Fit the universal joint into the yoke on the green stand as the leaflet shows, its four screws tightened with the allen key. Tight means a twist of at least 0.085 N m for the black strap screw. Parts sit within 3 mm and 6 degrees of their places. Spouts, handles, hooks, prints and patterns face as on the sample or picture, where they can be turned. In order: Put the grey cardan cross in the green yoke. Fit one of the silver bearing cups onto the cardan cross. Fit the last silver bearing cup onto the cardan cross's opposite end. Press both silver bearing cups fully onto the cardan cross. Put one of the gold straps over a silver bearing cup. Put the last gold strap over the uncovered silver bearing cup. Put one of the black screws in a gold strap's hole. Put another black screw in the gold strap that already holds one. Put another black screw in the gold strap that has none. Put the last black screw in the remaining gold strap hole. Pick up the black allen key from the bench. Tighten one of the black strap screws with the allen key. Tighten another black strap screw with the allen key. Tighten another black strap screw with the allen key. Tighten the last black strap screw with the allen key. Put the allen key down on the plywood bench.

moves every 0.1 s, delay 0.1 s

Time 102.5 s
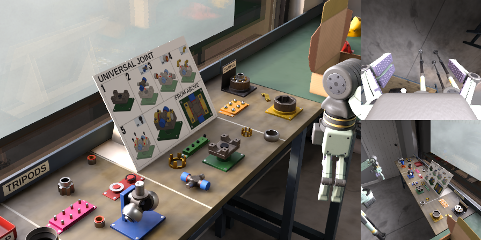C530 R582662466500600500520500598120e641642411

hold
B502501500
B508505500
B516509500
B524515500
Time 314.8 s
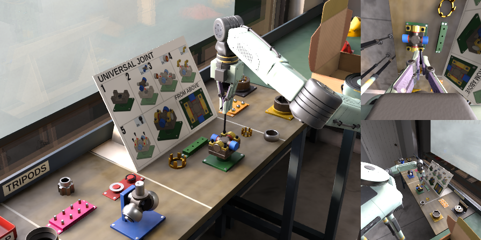C530 R536677584500600500412500547004e582636509

R501503500500485500500
R500505500
R500505500
hold
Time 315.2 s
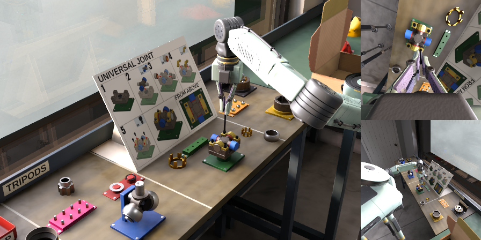C530 R536678584500600500404500529004e582636509

hold
hold
R499500500500517500500
R499500500500536500500
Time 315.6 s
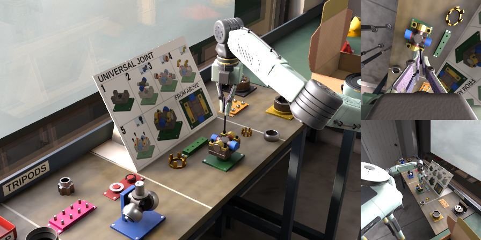C530 R536679584500600500405500530004e582637508

R498500501500549500500
R498500501500553500500e488518501
R499500502500556500500e495507501
R499500502500557501500e497504501
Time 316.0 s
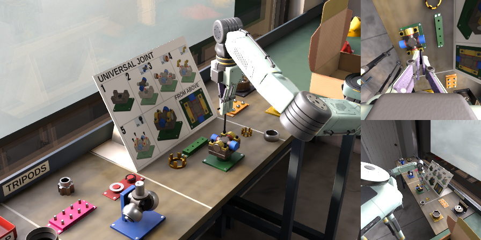C530 R536679584501600500446500584004e577645509

R500500502500556501500e499501501
R500500502500557500500e500498501
R500500502500557500500e499499501
R501500502500556500500e499500501
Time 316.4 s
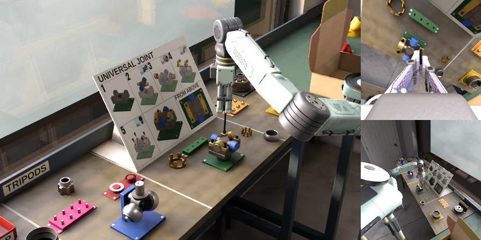C530 R536679585500600500522500597004e577645509

R501500502500556501500e498502501
R501500501500557501500e502497500
R501500501500557500500e499502500
R502500501500557500500e500500500
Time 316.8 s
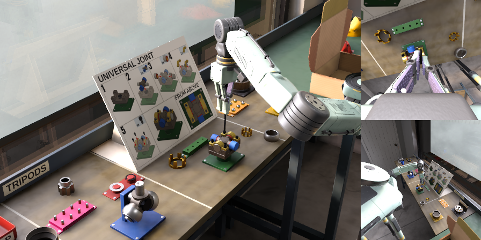C530 R536679586500600500585500553004e576645509

R502500500499557500500e499501500
R502500500500556501500e502498499
R502500499500556500500e503497499
R502500499500556500500e501500499
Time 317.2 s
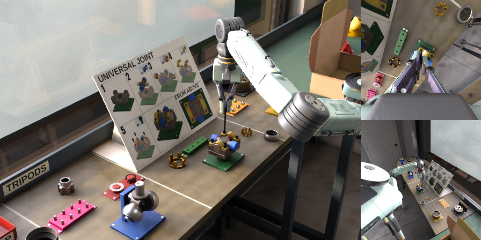C530 R537679586500600500597500475004e576645509

R501500499499556500500e502498499
R501500498499557500500e499503499
R501500498500556500500e501500499
R501500498500557500500e501502498
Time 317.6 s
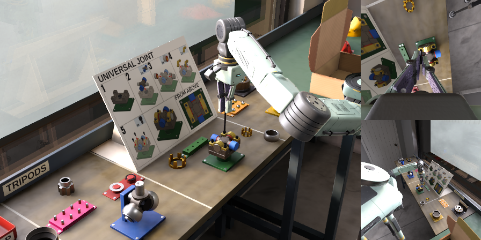C530 R538679585500600500551500414004e577645509

R500500498500556501500e502499499
R500500498499556501500e502498499
R499500498499557500500e500501499
R499500498500556500500e495510500
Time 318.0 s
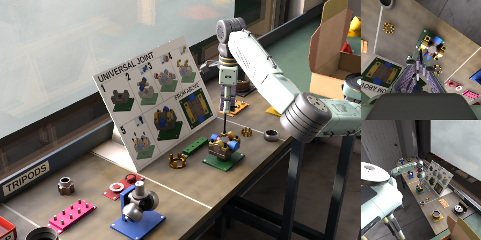C530 R538679585500600500475500403004e577645508

R499500498500547500500e494513500
R499500499500534500500e501499500
R499497500499515500500
R500494500500496500500e506486501
